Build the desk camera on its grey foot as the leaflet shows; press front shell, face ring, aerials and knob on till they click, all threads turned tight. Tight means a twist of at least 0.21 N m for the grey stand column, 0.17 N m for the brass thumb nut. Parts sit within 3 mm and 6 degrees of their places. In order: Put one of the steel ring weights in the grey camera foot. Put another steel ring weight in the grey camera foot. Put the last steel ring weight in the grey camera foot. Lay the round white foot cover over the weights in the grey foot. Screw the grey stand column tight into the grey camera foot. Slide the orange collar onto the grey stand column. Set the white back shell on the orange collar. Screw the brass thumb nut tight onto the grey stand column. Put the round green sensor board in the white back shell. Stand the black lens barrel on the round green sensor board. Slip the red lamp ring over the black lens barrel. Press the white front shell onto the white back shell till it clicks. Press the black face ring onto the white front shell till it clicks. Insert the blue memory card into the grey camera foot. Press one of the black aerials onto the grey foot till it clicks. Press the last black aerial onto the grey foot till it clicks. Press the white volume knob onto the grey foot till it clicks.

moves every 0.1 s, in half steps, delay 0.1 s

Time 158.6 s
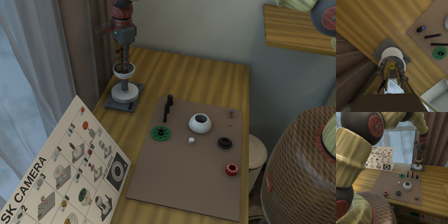C544 R473672486500600500529501404018e554556435

R506508495498614499500
R506508495498608499500
R506508495498570499500
R506508495500528500500
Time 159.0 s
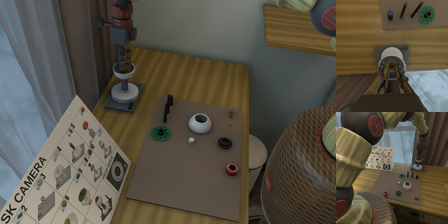C544 R473672486500600500469500405018e554556435

hold
hold
R503500497
R503490497498492499500
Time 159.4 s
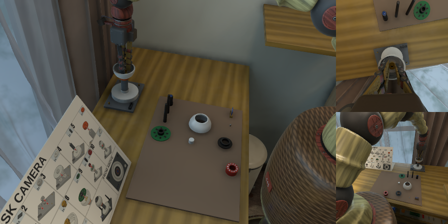C544 R473672486500600500468500405018e554556435

R503488497500454500500
R503490497500412500500
R503494497500392500500
R502496499502388501500
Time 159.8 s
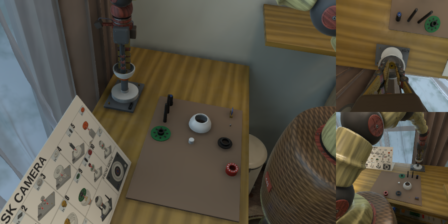C544 R473671485500600500520500402019e554555435

R502496499502386501500
R503496497500386500500
R503496497500386500500
R502496499500386500500
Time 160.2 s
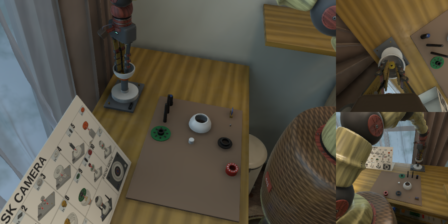C544 R473671486500600500585500448019e554555435

R502496499502386501500
R502496499502386501500
R503494497500386500500
R503496497500386500500
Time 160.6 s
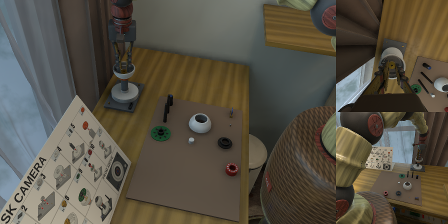C544 R473671486500600500593500538019e554555435

R502496499502386501500
R502496499502386501500
R501496498502386501500
R503496497501386498500
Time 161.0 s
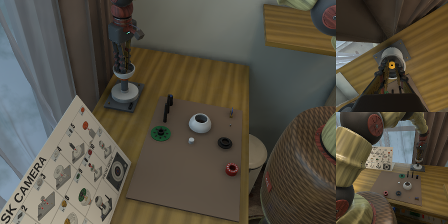C544 R473671486500600500544500590019e554555435

R503496497501386498500
R501496498502386501500
R502496499502386501500
R503494497500386500500
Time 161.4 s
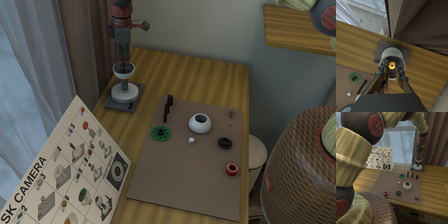C544 R473671486500600500463500593019e554555435

R503496497500386500500
R502496499500386500500
R502496499502386501500
R502496499502388501500
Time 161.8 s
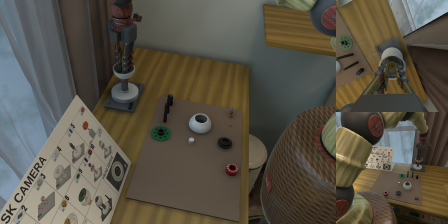C544 R473671486500600500407500536019e554555435

R503496497500388500500
R503496497500386500500
R502496499502386501500
R502496499502394501500
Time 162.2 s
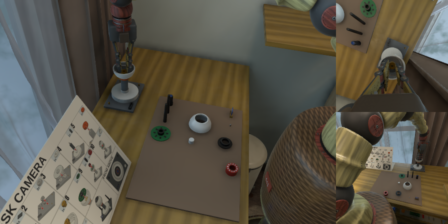C544 R473671486500600500410500456019e554555435

R501496496500432500500
R501496496500474500500
hold
hold
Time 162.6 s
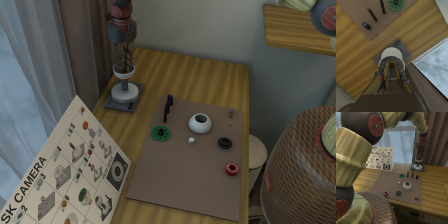C544 R473671486500600500428500431019e554555435

R505506497
R505514497500508500500
R505514497500546500500
R505510497500588500500
R505510497498610499500
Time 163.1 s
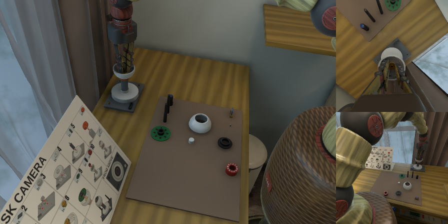C544 R473672485500600500414500448019e554556435

R505510497498614499500
R505510497498616499500
R505510497500616500500
R505510497500616500500
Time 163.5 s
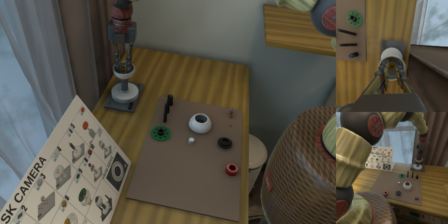C544 R473672485499600500407499537019e554556435

R507510498498616499500
R507510498498616499500
R507510498498614499500
R507510496498614499500
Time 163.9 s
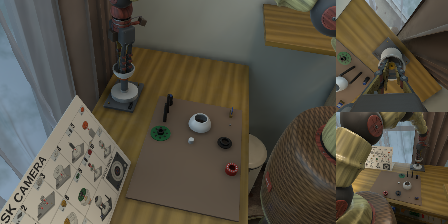C544 R473672486499600500464500593019e554556435

R507510496498616499500
R507510496498616499500
R507510496499616498500
R508510494499616498500
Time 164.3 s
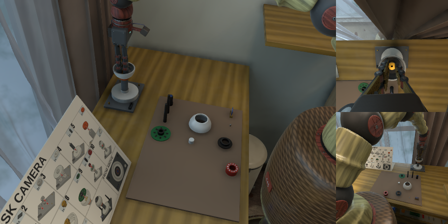C544 R473672486499600500535500594018e554556435

R508510494498616499500
R508510494498614499500
R506510493498614499500
R506510493498616499500
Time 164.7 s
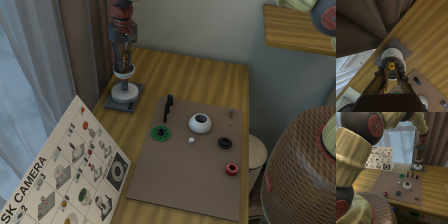C544 R473672486500600500593500538019e554556435

R506510493498612499500
R506510493498584499500
R506510495498556499500
R504510495500542500500
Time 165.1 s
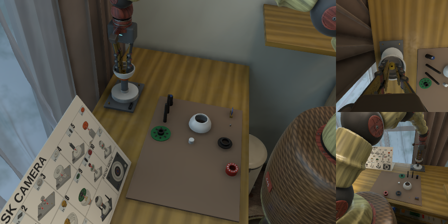C544 R473672486500600500596500471019e554556435

R504510495500540500500
R504510495498538499500
R504510495498544499500
R504510495498570499500
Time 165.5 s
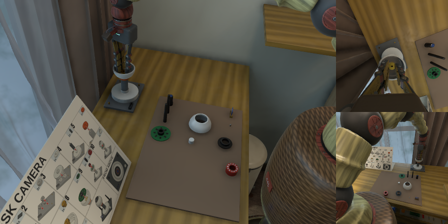C544 R473672486500600500583500445018e554557435

R504510495500598500500
R504510495500612500500
R504510495500614500500
R504510495498614499500
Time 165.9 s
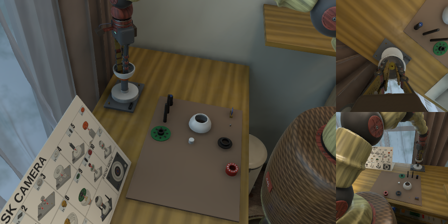C544 R473672486500600501519501402018e553556435

R504510495498608501500
R506510495500570500500
R506510495500528500500
hold
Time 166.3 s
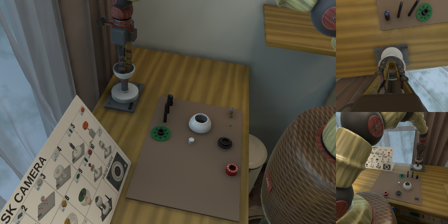C544 R473672486500600501469500405019e554556435

hold
R503500497
R503490497498492499500
R503488497500452500500
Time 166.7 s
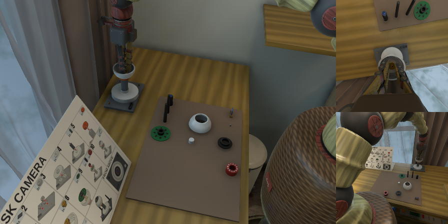C544 R473672486500600500469500405018e554556435

R502490499502408501500
R503492497502384501500
R503494497500380500500
R502496499500380500500
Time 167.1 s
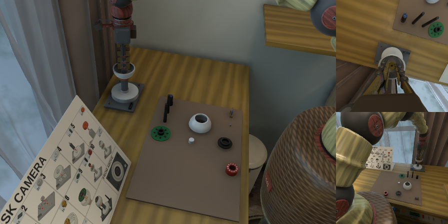C544 R473671485500600500544500410019e554555435

R502496499500380500500
R502496499502378501500
R503496497502378501500
R503496497500380500500
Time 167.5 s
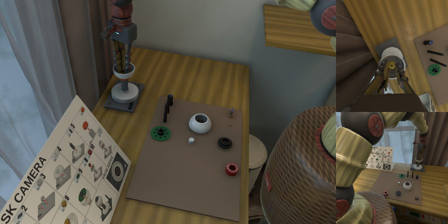C544 R473671486500600500597500476019e554555435

R502496499500380500500
R502496499502380501500
R502496499502378501500
R503496497502378499500
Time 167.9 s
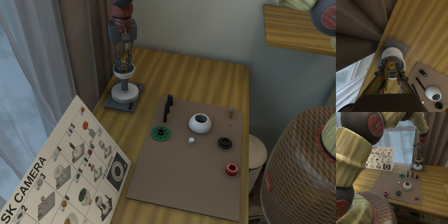C544 R473671486500600500587500550019e554555435

R503496497501380498500
R501496496500380500500
R502496499500380500500
R502496499502380501500
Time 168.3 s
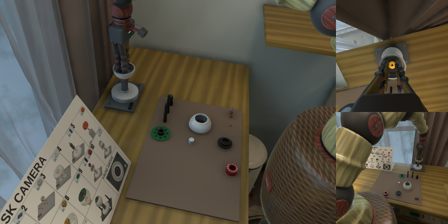C544 R473671486500600500517500599019e554555435

R502496499502380501500
R503496497500378500500
R503496497500378500500
R502496499502380501500
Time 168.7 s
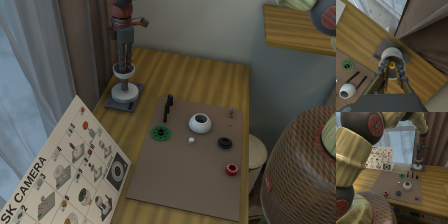C544 R473671486500600500427500568019e554556435

R502494499502380501500
R503494497502380501500
R501496496500388500500
R501498498500428500500
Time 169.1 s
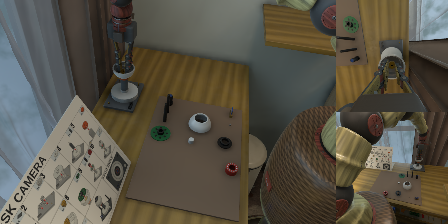C544 R473671486500600500400500499019e554555435

R502498499500472500500
hold
R503494497
hold
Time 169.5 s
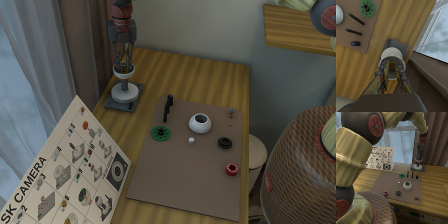C544 R473671486500600500403500477019e554555435

hold
R503506497
R505516497500508500500
R505514497500548500500
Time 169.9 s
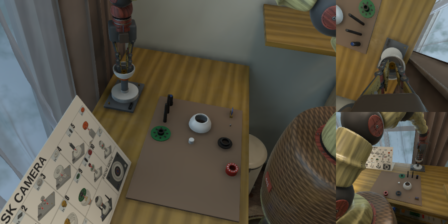C544 R473672485500600500402500480019e554556435

R505510497500592500500
R505510497500618500500
R505510497498622499500
R505510497498622499500
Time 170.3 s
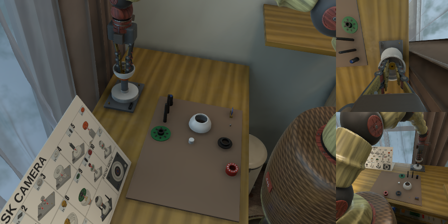C544 R473672485499600500414499552019e554556435

R505510497498624499500
R507510498498624499500
R507510498498622499500
R507510498498622499500
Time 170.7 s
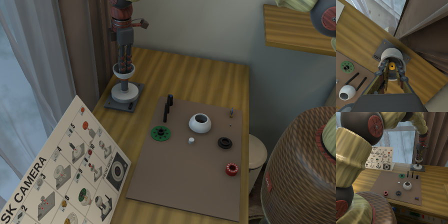C544 R473672486499600500475500597019e554556435

R507512496498622499500
R510518495498624499500
R510528495498624499500
R510536493499622498500
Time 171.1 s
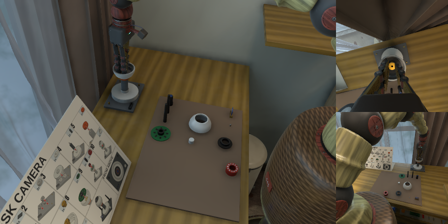C544 R473672486499600500567501574019e554556435

R511544491499616498497
R511554491497590497508
R514560489496562499500
R514562489497546497500
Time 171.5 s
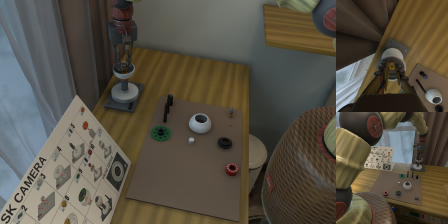C544 R473672486499600501598501522020e553558435

R512562489497542497500
R512562489497542495500
R512562489497542497500
R512562489497542497500
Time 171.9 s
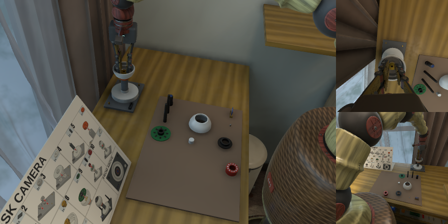C544 R473672486498600502599502488019e553558435

R512562489495542496500
R511562491495542494500
R512562489497542497500
R512562489497542497500
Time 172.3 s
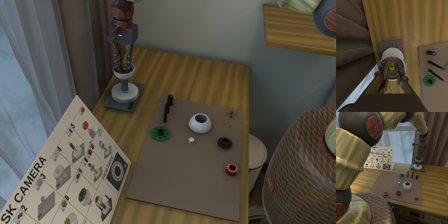C544 R473672486499600501593502462018e553558435

R512562489497540497500
R511562491495532496500
R511562491495522496500
R509562490497516497500
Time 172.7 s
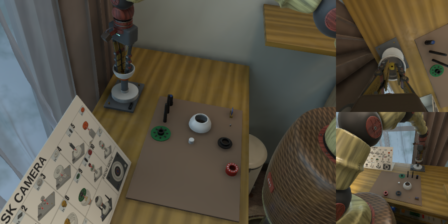C544 R473672486498600501581502441018e553558435

R509562490497516495500
R498502501500496500500
R498502501498490499490
R499502502
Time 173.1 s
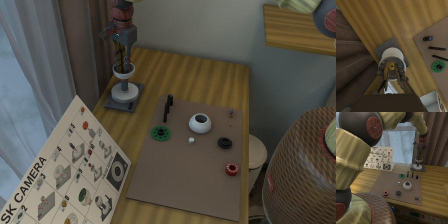C544 R472672487498600502580502440016e553557435

R510504495498500499505
hold
hold
R505498497
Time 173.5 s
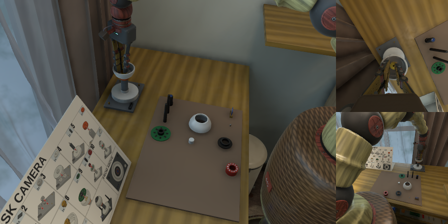C544 R472672486499600501580502440017e554556435

R505494497
R504496499500502500495
hold
hold
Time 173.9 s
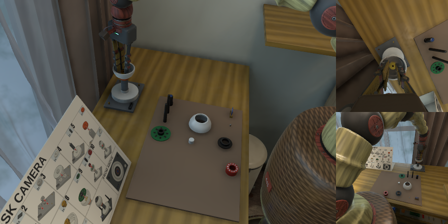C544 R472672486499600501580502439021e554556435

hold
hold
R503496497
hold
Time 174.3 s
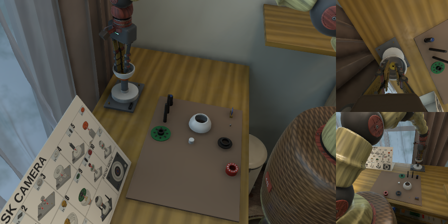C544 R473672486499600501579501439017e554556435

hold
R502476499
R503456497500498500522
R507442492501496502500
R516444480500492500500
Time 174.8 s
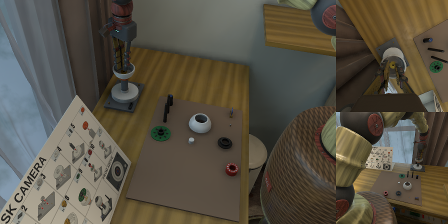C544 R473666486499600501580502440017e556551434

R533456458500478500500
R550474435500464500500
R564490416501456498500
R567496411501452498500
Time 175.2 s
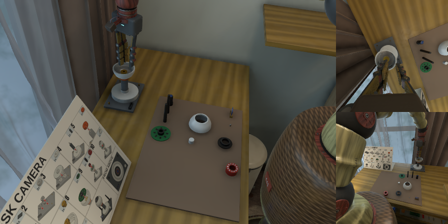C544 R480659476498600501590502456032e563538426

R570508410499452498500
R569516412499452498500
R567526413499452498500
R565532413501450498500
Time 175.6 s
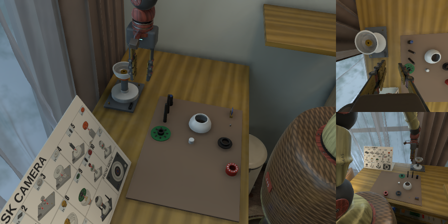C544 R494662458498600501599502490038e571528417

R564542416501450498500
R560552422499452498500
R552568434499452498500
R540582447501454498500
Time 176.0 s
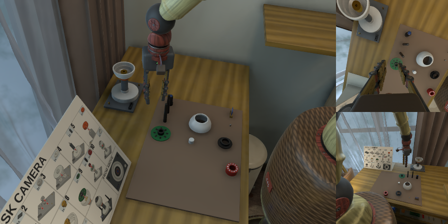C544 R507672441499600500597501526038e573526411

R525586470500466500500
R510580486500482500500
R503560497
R501540498
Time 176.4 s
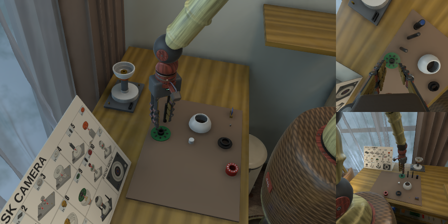C544 R511691435500600500589500545038e566535412

R502518499
hold
R502494501
hold
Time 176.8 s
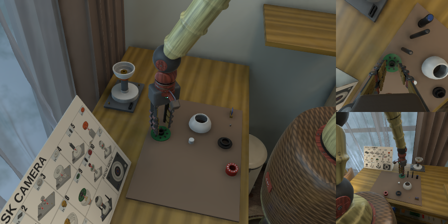C544 R511694435500600500589500545038e565537413

hold
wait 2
R501498498
hold
hold
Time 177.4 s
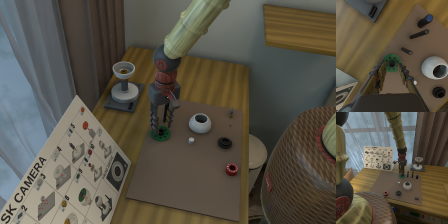C544 R511694436500600500589500545038e565537413

hold
R502508499
R502520499498500499500
R502526499
R500522500
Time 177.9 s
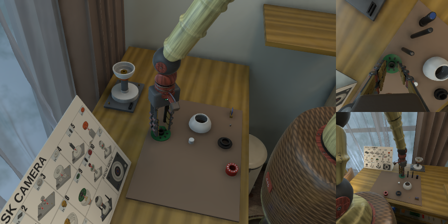C544 R511698436500600499589500545038e563540414

R502512499
hold
hold
R502496499500500500471
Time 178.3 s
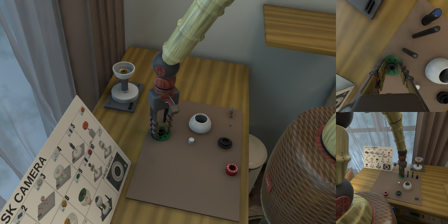C544 R511700436500600500589500545038e562541414

hold
hold
hold
hold
hold
